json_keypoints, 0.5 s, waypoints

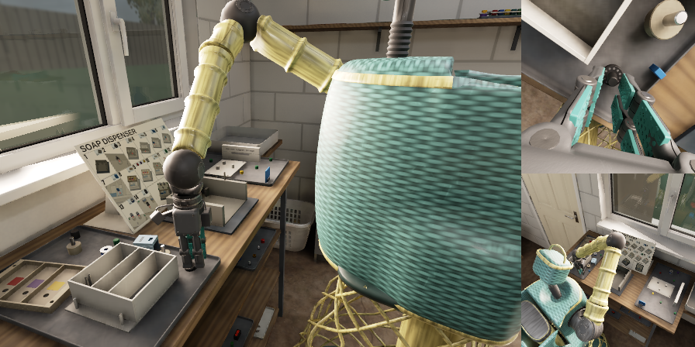R 400 301 936, 0 -1 -100, 53 -85 1, 22. Base. Camera -56 735 1397, 48 -79 -37, -85 -52 -1
{"arm": {"points": [400.6, 302.6, 1055.8, 389.0, 319.1, 935.7, 411.1, 283.4, 936.0]}, "base": [0.0, 0.0, 0.000]}

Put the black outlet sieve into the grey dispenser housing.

{"arm": {"points": [401.0, 301.6, 1048.6, 389.6, 318.8, 928.5, 411.6, 283.1, 928.6]}}
